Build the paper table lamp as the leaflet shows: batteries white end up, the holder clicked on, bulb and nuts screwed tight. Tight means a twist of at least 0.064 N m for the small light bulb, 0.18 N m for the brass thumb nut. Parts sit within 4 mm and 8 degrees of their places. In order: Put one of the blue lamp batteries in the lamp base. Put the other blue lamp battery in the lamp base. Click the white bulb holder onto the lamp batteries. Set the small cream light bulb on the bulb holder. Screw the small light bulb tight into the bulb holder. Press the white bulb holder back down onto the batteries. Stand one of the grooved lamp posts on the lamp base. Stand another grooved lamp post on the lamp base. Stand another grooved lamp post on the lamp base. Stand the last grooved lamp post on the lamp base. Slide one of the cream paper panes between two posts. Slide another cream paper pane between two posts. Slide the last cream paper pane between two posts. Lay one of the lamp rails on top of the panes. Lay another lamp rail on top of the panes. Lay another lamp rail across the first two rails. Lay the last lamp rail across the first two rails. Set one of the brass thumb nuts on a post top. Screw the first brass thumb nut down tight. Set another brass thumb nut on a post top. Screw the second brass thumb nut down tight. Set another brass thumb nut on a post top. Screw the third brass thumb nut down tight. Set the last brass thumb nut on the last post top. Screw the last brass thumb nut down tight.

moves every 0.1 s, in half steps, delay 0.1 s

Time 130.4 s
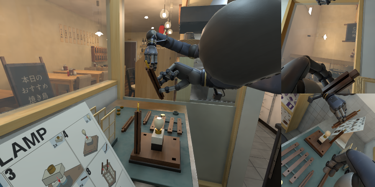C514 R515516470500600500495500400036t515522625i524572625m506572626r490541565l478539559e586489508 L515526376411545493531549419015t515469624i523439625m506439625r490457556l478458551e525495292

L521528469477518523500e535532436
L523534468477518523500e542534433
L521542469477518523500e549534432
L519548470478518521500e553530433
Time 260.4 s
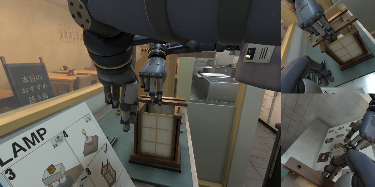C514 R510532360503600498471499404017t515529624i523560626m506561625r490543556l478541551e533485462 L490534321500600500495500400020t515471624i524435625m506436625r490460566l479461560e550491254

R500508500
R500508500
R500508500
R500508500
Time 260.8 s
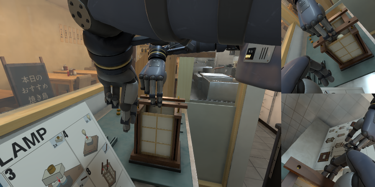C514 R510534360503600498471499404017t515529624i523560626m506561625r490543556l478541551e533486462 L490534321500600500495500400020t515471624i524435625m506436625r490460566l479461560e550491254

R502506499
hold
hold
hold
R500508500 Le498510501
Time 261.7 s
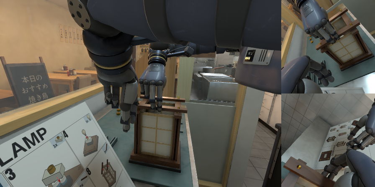C514 R510538360503600498471499404017t515529624i523560626m506561625r490543556l478541551e533489462 L490533321500600500495500400020t515471624i524435625m506436625r490460566l479461560e550492254

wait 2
R500502500
Rt503516496i498490496m500495498
Rt501505499i499496499m500498500
Rt500499500i500501500m500501500
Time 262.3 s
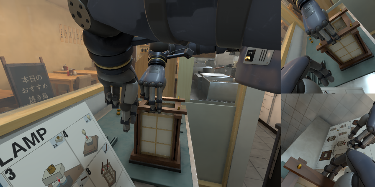C514 R510539360503600498471499404018t514528625i523561626m506562625r490543556l478541551e533490462 L490534321500600500495500400020t515471624i524435625m506436625r490460566l479461560e550492254

Rt500498500i500502500m500502500
Rt500497500i500503500m500503500
Rt500496500i500504500m500504500
Rt501492500i500512500m500509500r500498503l501499504
Rt501495500i500510500m500508500r500497504l500499503
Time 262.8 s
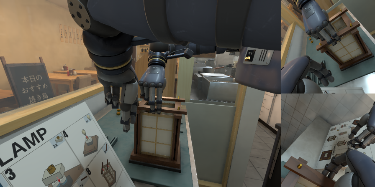C514 R510539360503600498471499404026t514524625i523565626m506566625r490543556l478541551e533490462 L490534321500600500495500400020t515471624i524435625m506436625r490460566l479461560e550492254

Rr500498507l501498506
Rm500502500l500499503
Rr500499503l500500503
Rr500500502l500500502
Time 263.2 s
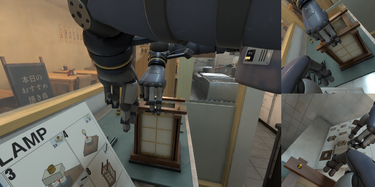C514 R510539360503600498471499404039t515520625i523574626m506573625r490540563l478539557e533490462 L490534321500600500495500400020t515471624i524435625m506436625r490460566l479461560e550492254

Rr500500502
hold
R501496502r500500501l501500501
R501474508500498500500r500500501
R504454520500494500500
R510456548500482500500
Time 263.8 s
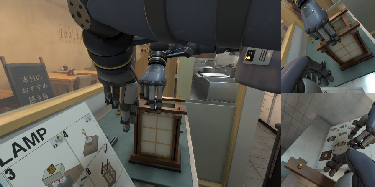C514 R510537360503600498472499404039t515520625i523574626m506573625r490540566l479539559e533489462 L490534321500600500495500400020t515471624i524435625m506436625r490460566l479461560e550492254

R517470573500470500500
R519482586500466500500
R520486590500464500500
R519488588500464500500
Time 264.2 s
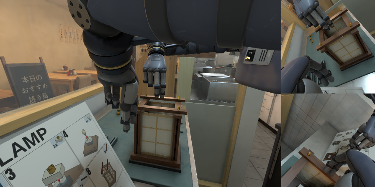C514 R513529374503600499491499400039t515520625i523574626m506573625r490540566l479539559e539487473 L490534321500600500495500400020t515471624i524435625m506436625r490460566l479461560e550492254

R519490586500464500500e541498552
R519496588500464500500
R520502590500464500500
R520510590502464499500
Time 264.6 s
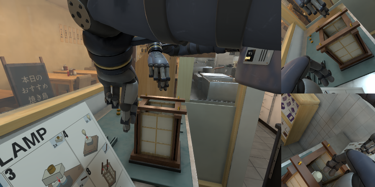C514 R517527394502600499518499402039t515520625i523574626m506573625r490540566l479539559e548487485 L490534321500600500495500400020t515471624i524435625m506436625r490460566l479461560e550492254

R519518588502464499500
R519530586500464500500
R517538587500464500500e536506528
R519548586502466499500e536504526
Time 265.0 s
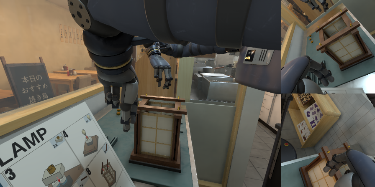C514 R522531413501600499544499410039t515520625i523574626m506573625r490540566l479539559e558490493 L490534321500600500495500400020t515471624i524435625m506436625r490460566l479461560e550492254

R518558584503468501500
R517566578500468500500
R515570574500470500500
R517572571503472501500
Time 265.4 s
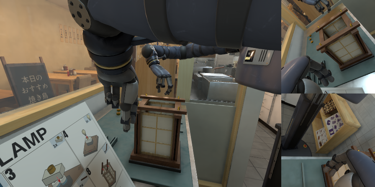C514 R526543432501600499565499424039t515520625i523574626m506573625r490540566l479539559e565492499 L490534321500600500495500400020t515471624i524435625m506436625r490460566l479461560e550492254

R516570570503472501500
R516570570500470500500
R517570571500470500500e513508505
R515572572501472502500
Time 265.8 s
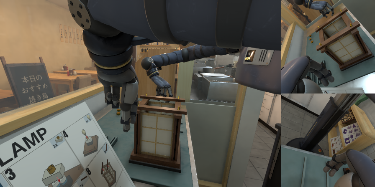C514 R529559447501600499580499440039t515520625i523574626m506573625r490540566l479539559e570496501 L490534321500600500495500400020t515471624i524435625m506436625r490460566l479461560e550492254

R513568569501472502500
R514556555501476502500
R510540542501484502500
R505522522500492500500
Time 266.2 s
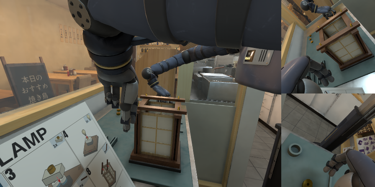C514 R532574462500600499591500458039t515520625i523574626m506573625r490540566l479539559e573498501 L490534321500600500495500400020t515471624i524435625m506436625r490460566l479461560e550492254

hold
hold
R499498498503500501500
hold
